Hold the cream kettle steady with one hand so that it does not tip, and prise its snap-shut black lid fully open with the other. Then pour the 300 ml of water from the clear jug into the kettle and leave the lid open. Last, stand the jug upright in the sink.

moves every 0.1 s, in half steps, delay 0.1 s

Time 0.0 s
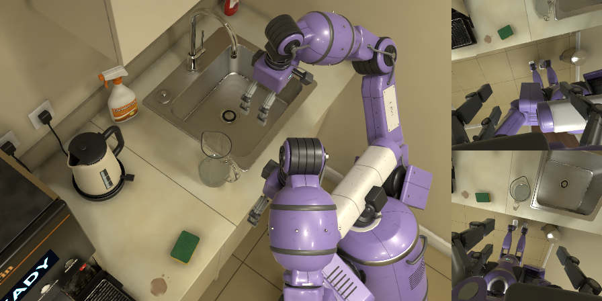C560 R545738430500600500560500580128e614717454 L547735352500600500559500580128e551715279

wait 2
L497502503502496499500
L494504508507490496500
L489506512512486495500
L485506516516480491500
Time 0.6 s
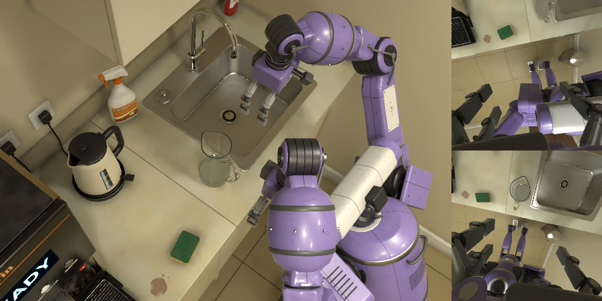C560 R545738430500600500560500580128e614717454 L546735353501600502557497582128e551716278

L480508522518472487500
L476508528523466483500
L473508533526460481500
L467508536529456475500
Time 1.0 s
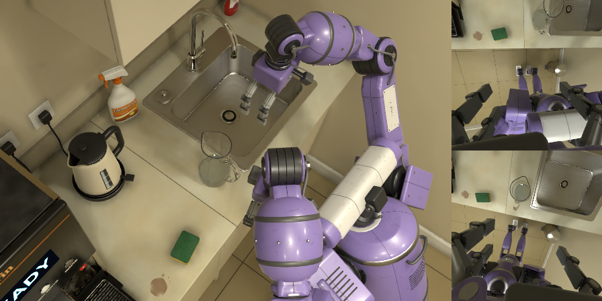C560 R545738430500600500560500580128e614717454 L542737357508598517538481591128e547719275

L461506541529452470500
L457502545531446463500
L451500550532442457500
L445498549531440450500
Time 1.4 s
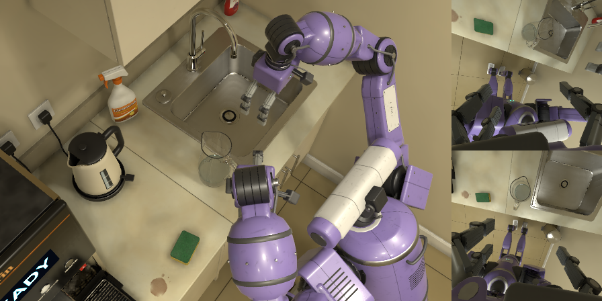C560 R545738430500600500560500580128e614717454 L534738366519588543496457590128e541726270

L438496550532440442500
L431494551534440435500
L423494552532440426500e459560477
L419494550529440420500
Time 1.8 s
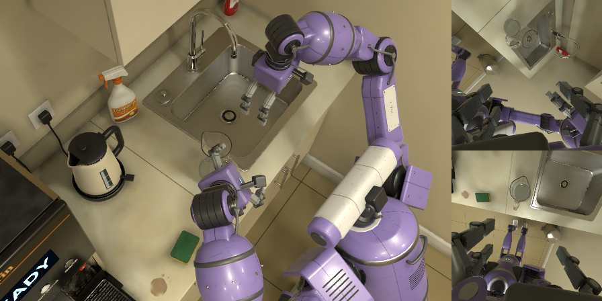C560 R545738430500600500560500580128e614717454 L521737377526565572439454564128e532738264

L412496548528444413500
L405502546529448407500
L401510544528452400500
L400518543528456397500e452582502
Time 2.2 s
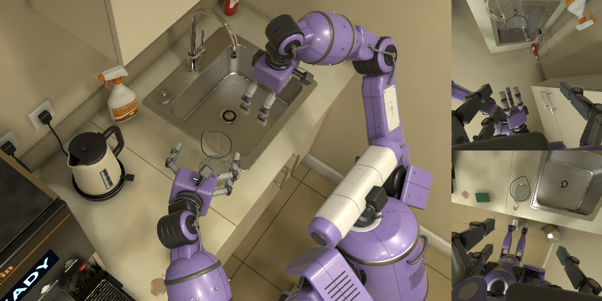C560 R545738430500600500560500580128e614716454 L502737388522531593403500523128e524750261

L399528541527460396500e451586507
L399538541527466393500
L404548542529470394500
L410562539529472395500e464570523
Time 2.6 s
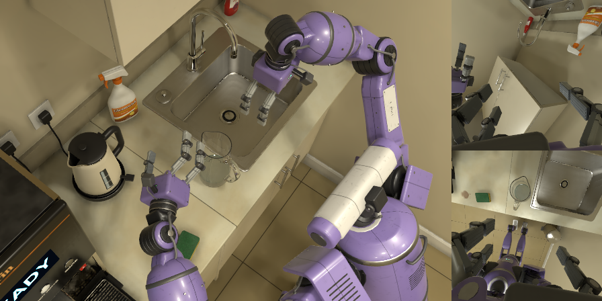C560 R545738430500600500560500580128e614717454 L480743397504500600429570503128e514768263

L419574537528476397500e467568526
Re502498499 L429584540527478401500e468566530
L439588539526480404500
L453592537527482409500
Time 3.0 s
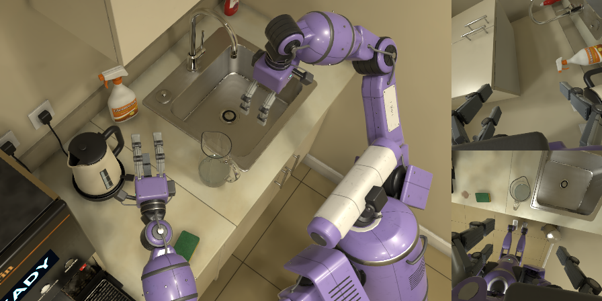C560 R545738430500600500560500580128e615716454 L462758405479486597498599514128e506782269

L463598537525484416500e477552538
L474596538523484422500e480544535
L484592534521484429500e483540535
L495590531520486434500e486538536
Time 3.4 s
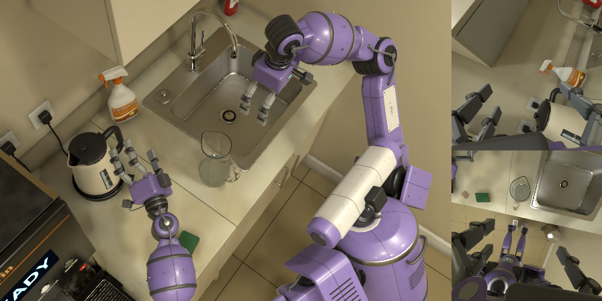C560 R545738430500600500560500580128e615717454 L453779414459488590554576535128e501795277

L501584528518486440500e487534534
L505576525514488449500e489528533
L507566520512488456500e491520529
L510558518512490461500e494520526
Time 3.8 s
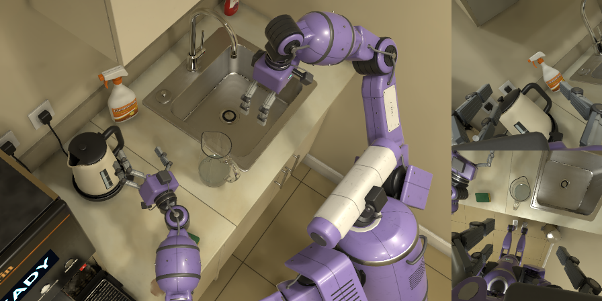C560 R545738430500600500560500580128e615716454 L453797420446497584577539551128e498803284

L510548515511492470500e495516522
L509540511506492476500e496512517
L508528509504494483500e496510514
L507518505502496490500e498506507
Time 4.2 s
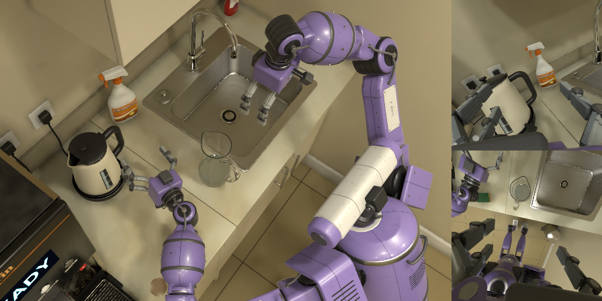C560 R545738430500600500560500580128e615716454 L455808423440505580580515558128e497807289

L504508502502498496500e498498501
L500502500e500500500
hold
hold
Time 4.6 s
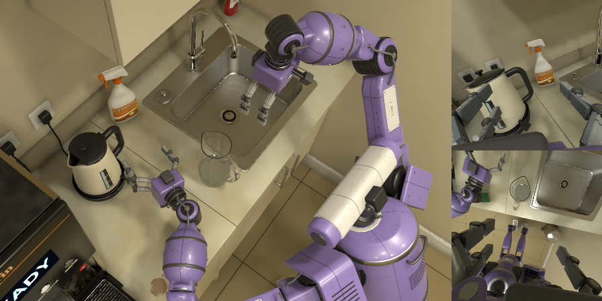C560 R545738430500600500560500580128e615716454 L456811424439506579579510560128e497808291

hold
L495500507499498496460
L490502516496494493460
L487504524492490488460
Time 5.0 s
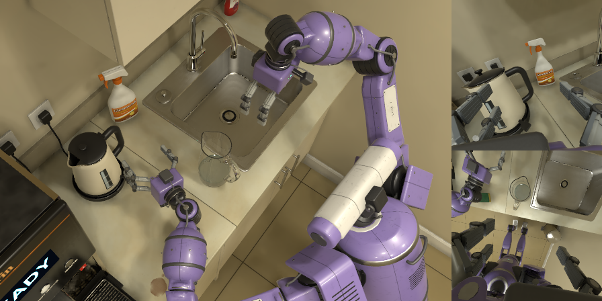C560 R545738429500600500560500580128e615716454 L455811425438508578579509561128e496808292

L482504528493488485500
L481504530491488484500
L482504531491488484460
L480504532493486485460
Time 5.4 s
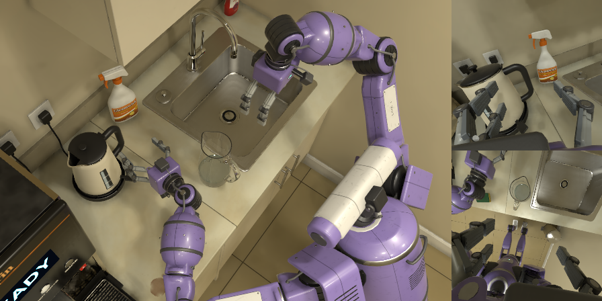C560 R545738430500600500560500580128e615716454 L451812431433519572574504567101e494806301

L476506534493486485460
L471510537493488485460e491488557
L467512538494490490472
L463516540498494494500
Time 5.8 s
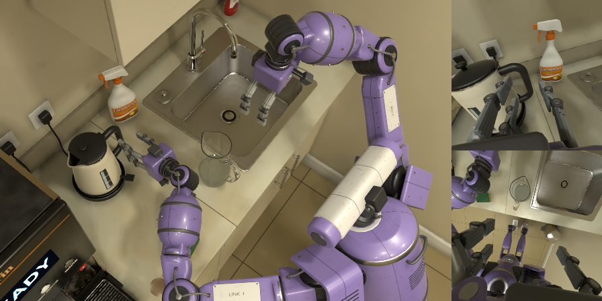C560 R545738430500600500560500580128e615716454 L445814439430531564567500574046e491805314

L459520538
L459520535500500500500
L460518534
L462516532
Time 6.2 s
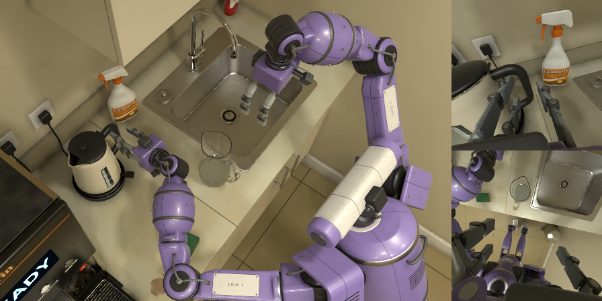C560 R545738430500600500560500580128e615716454 L437818447429533563566500575045e491806325

L465516530
L472512526
L479510518e501492523
L489504509e501492510
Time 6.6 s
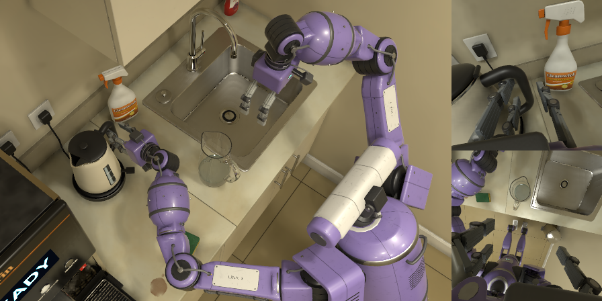C560 R545738430500600500560500580128e615716454 L430821454429532563566500575045e492808332

Le500500503
hold
L502500499500500500460
L500498500500500500460
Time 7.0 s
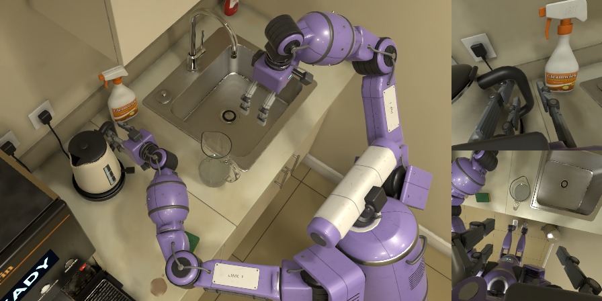C560 R545738430500600500560500580128e614717454 L429821454429532563566500575045e492807334

L500500500500500500460
L501500502500502500460
L505498506498502501471
L500494500497500503500
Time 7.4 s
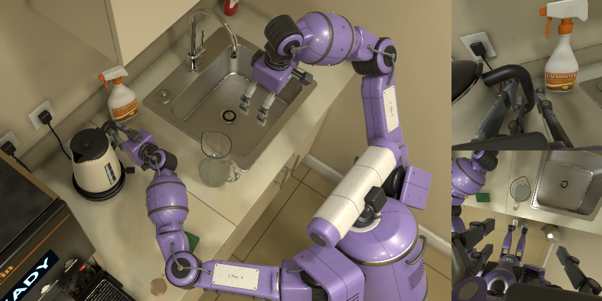C560 R544738430500600500560500580128e614717454 L429822454430533563566498575025e492807334

hold
hold
hold
hold
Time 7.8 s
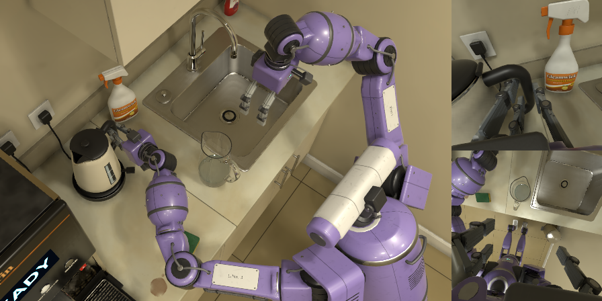C560 R544738430500600500560500580128e615717454 L429822454430533564566496575024e492808333

hold
hold
L502484499492500506500
L502472499489500509500
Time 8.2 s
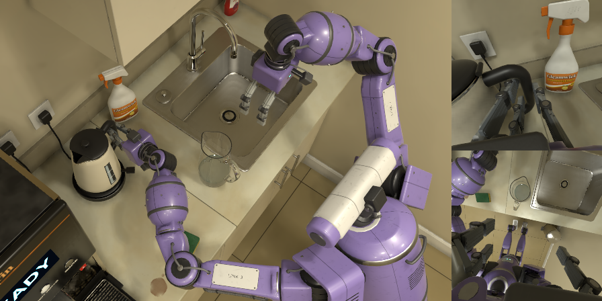C560 R544738430500600500560500580128e615717454 L428822454430533563566496575024e492808333

L502456499488500513500
L506444498483502514500
L516430491482506516500
L524424482483512514500
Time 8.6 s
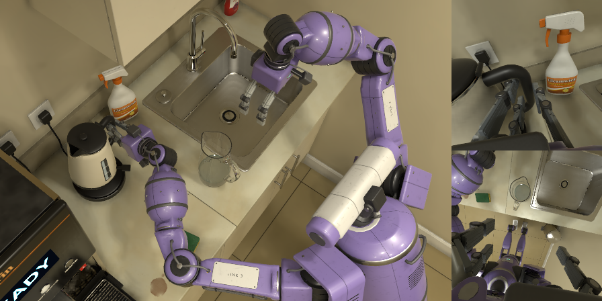C560 R544738430500600500560500580128e614717454 L429814454429534562567503574025e492804334

L536424472489520512500e490448448
L547428466492528509500e491446431
L553432460494530508500e496452424
L556438461494530508500e500452429
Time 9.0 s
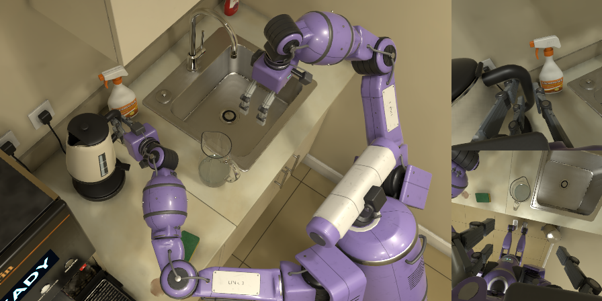C560 R544738430500600500560500580128e615716454 L437799448440534573578507562025e490794324

L556448461494530508500e504454431
L557460459495530510500e509458430
L559474458495530510500e511468433
R500500497500500500492 L560486457495530510500e514470436
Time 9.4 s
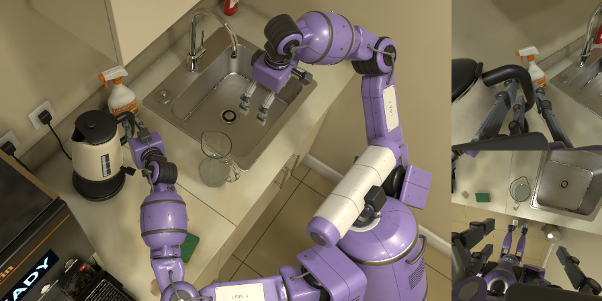C560 R544738430500600500560500580128e615716454 L449791440458533584590507542025e491785308

R485508495 L563498457495530510500e518472432
R465516490501498502477 L565504456498530510500e519476436
R446526486503498503500 L563508454498530510500e519482439
R432534482503498503477 L562516453496530508500e523492444
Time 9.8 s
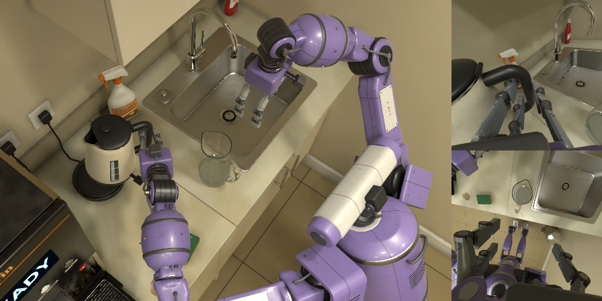C560 R539740428500600500559500581106e612716453 L463792430478534592598507521025e494780293

R424534481501498504500 L562510453498530510500e521500448
R426536481501498504480 L564516451499530511500e520512452
R429534481502498506500 L565520450501528510500e523512449
R429532481502498506485 L567520449501526510500e522512452
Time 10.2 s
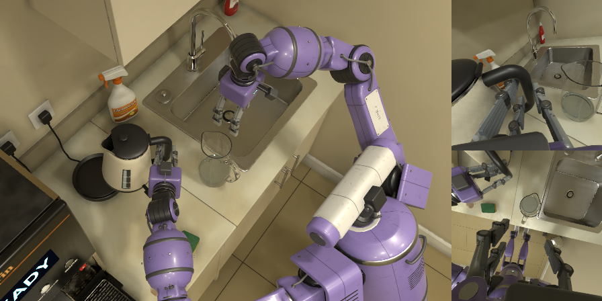C560 R522748425498600501558500582078e600719448 L477797420500534594600507498025e499781282

R432534482501498504500 L565528447501526510500e524514454
R433534483501498504490 L564532448501526510500e525508455
R436536483503498503500 L562534450501524507500e525508458
R436534483504498505493 L561534451501522507500e523516459
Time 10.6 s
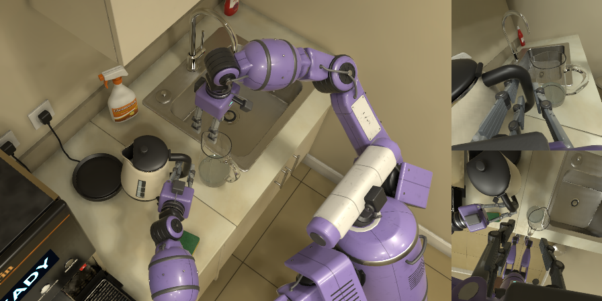C560 R507756421495600502557501582061e588722442 L491804409518534592597507478025e504784272

R439534484502498506500 L553538458501518507500
R442534484501498504495 L542542467501514504500e516552476
R443534485501498504500 L524542479501510502500
R443536485501498504496 L507542489502504499500e508562494
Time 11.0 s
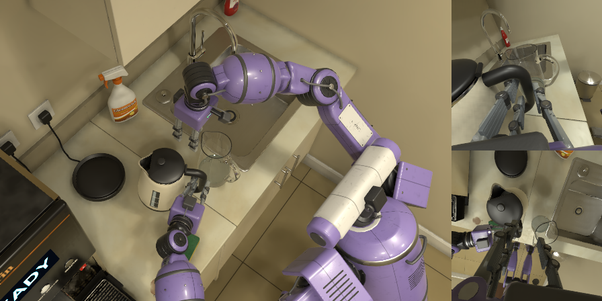C560 R493764418493600504555501583050e577728435 L502814401531535589594505466025e508791266

R443536485 L500536497503500500500e504548502
R444536487503498503496 L502532499501500502500e504532499
R446534486504498505500 L502526499501500502500e503522500
R446532486 L499518498e503512497
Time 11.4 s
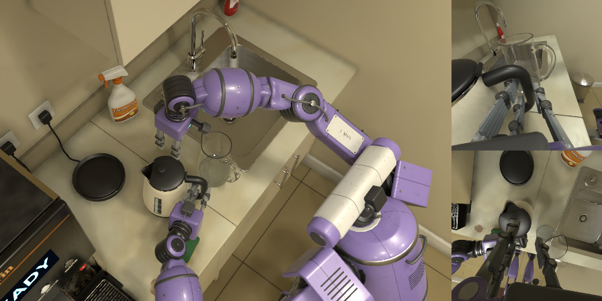C560 R480772415491600504554501584041e567734426 L503823400534534588593498464025e508802266

R454528489501500504497 L499506498504498507500e503504497
R467520492 Le503496495
R483506496 L502494499502500509500e503498495
R497502497501498502500 L504494499505500512500e503496495
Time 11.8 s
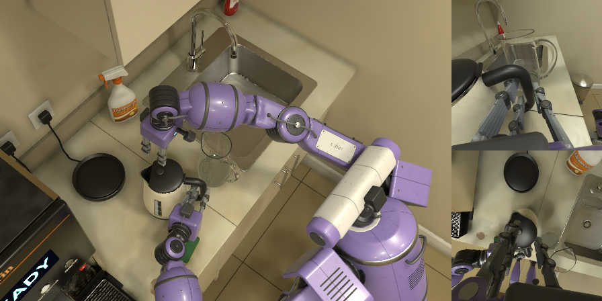C560 R471778413490599505554502584038e558743414 L502825400534533588594496465025e509804266

L502494499506500513500
hold
L500494500505500512500
hold
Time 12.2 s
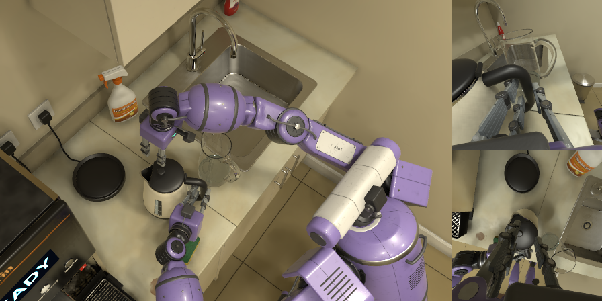C560 R471778412489599505553501585038e558743413 L502825400534533588594498465025e509804266

hold
hold
hold
L500492497505500512500
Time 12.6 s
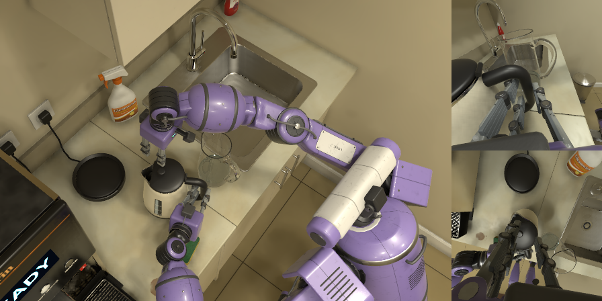C560 R471778413489599505553501585038e558743414 L502825400533533588594499465025e509804266

R504498499 Le500494500
hold
hold
R502498499
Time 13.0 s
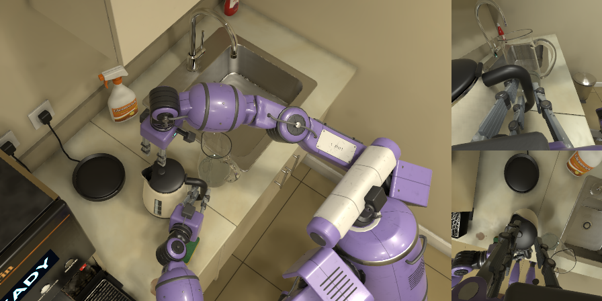C560 R471778413489599505553501585038e558743414 L502825400533533589594500465025e509804265

hold
L500498500500500500512
hold
hold
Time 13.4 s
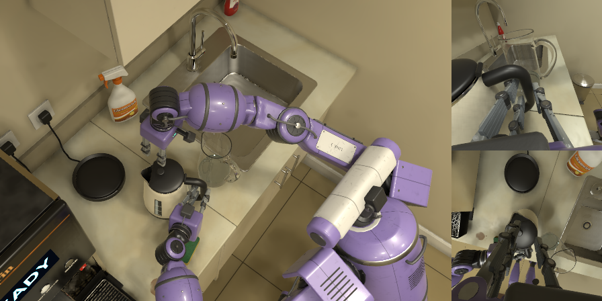C560 R471777412489599505553501585038e558743414 L502825400534533588594496465025e509804266

hold
hold
hold
hold
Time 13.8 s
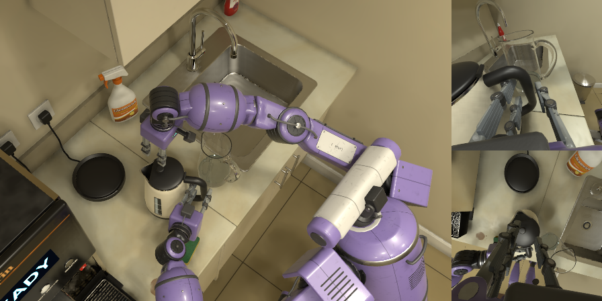C560 R471777412489599505553501585038e558743414 L502825400533533588594499465037e509804266

hold
R500502497500498500500 L504502502
R500506494500490500500 L505502506500498500500
R498512491502482499500 L505500512500496500500
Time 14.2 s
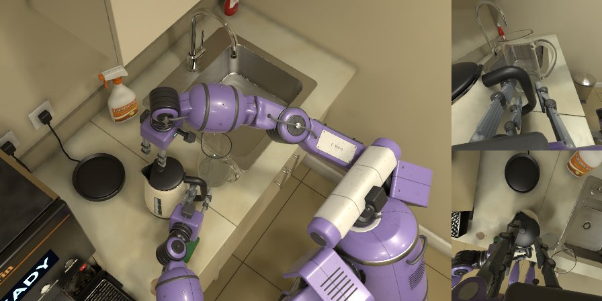C560 R471778412489599505552501585038e558743414 L503825401533533589594500465037e509804266

R497516487502476499500 L506500516500494500500
R497518484499472498500 L507500518500492500500
R498518486499470498500 L507498518501492502500e494482505
R496518485500470500500 L506498516501494502500
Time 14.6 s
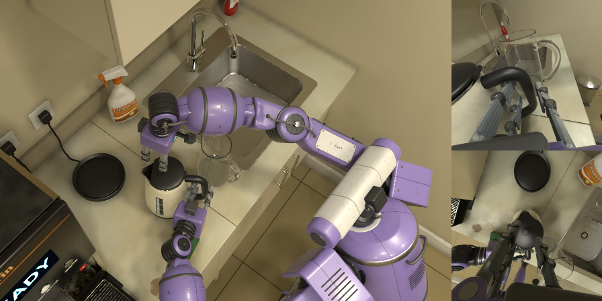C560 R470781409489599503535501594038e558744415 L504825404528532590596499470037e508803267

R496518485502470499500 L505498512500496500500
R498516486502474499500 L504498507500498500463
R500514487500480500500
R499508493500486500500
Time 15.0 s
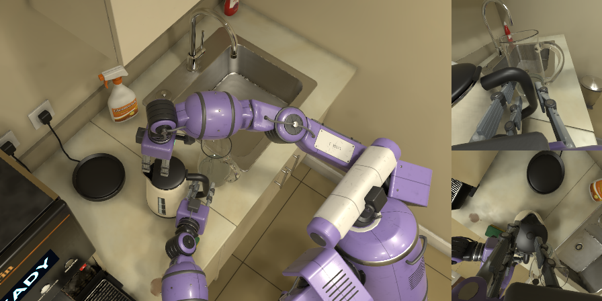C560 R470785406489599502515500599038e557746416 L504825406526532591596500473037e507801268

hold
L500498500
hold
hold
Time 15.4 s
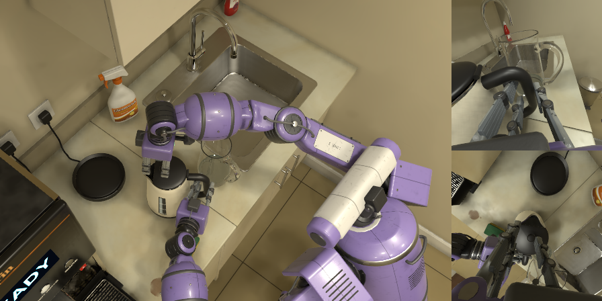C560 R469786405489599501510500599038e557746416 L505826406527532591596497472027e507801268

hold
hold
hold
hold
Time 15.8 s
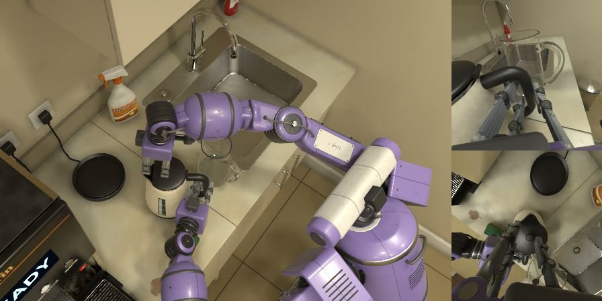C560 R469786406489599501510500599038e557746416 L505826406527532591596495473025e507801268

R502508506500498500500
R505520512499496498500
R503528513
R501532510498498501500
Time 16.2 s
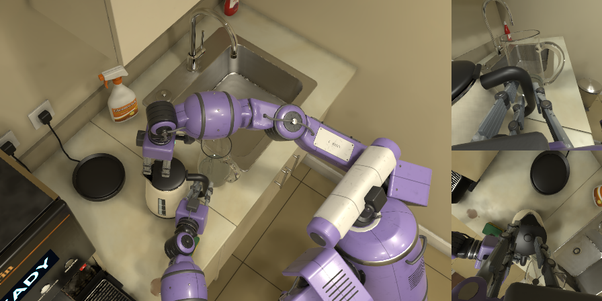C560 R470789407490600501508500600038e557747418 L505826406527532591596495473025e507802268

R501532504
R501528502
R500520500
R499516498
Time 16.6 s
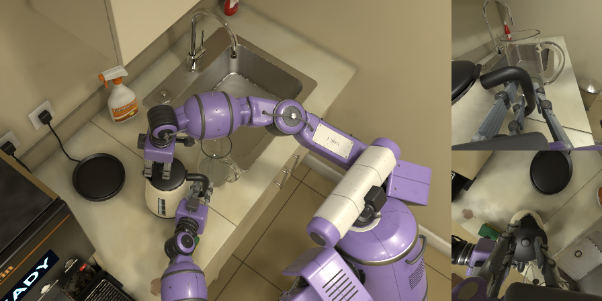C560 R469796408489599500508501600038e558748423 L504826406527532591596496473025e507801268

hold
R502502499
R503498500500500500462
hold
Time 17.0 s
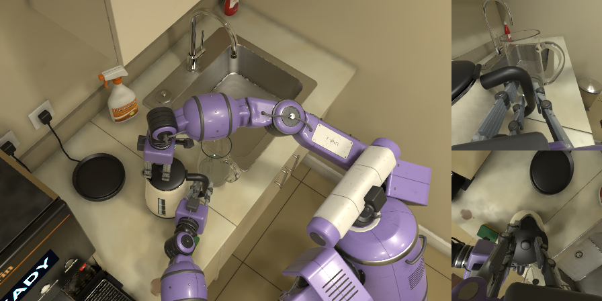C560 R469797408489599500508501600038e558750424 L504826406527532591596496473025e507802268

hold
hold
hold
hold
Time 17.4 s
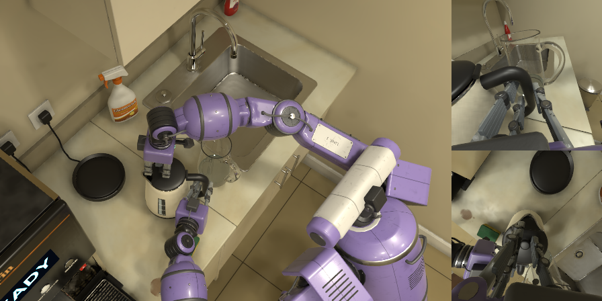C560 R469797408490599500508501600021e558750424 L504826406527532591596495473025e507801268

hold
R503494497501498504500
R504490499501498510500
R508486501500500516500
